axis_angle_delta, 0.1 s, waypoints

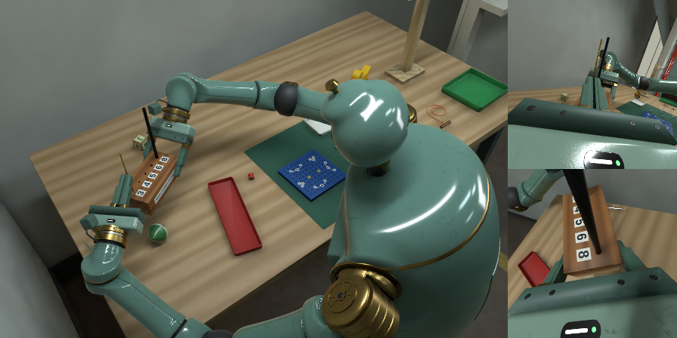R 662 -53 132, 3 79 -61, 100 -4 -1, 80. L 677 67 206, 20 -94 27, -98 -21 1, 2. Base. Camera 169 616 967, 23 -64 -73, -95 -32 -2

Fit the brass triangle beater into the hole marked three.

right position: 0.0 0.0 0.2; rotation: 0.76 -0.20 -0.62 0.7; gripper: 7.0
left position: 0.0 0.0 -0.2; rotation: 0.06 -1.00 0.04 0.9; gripper: 0.0
base: 0.0 0.0 0.0
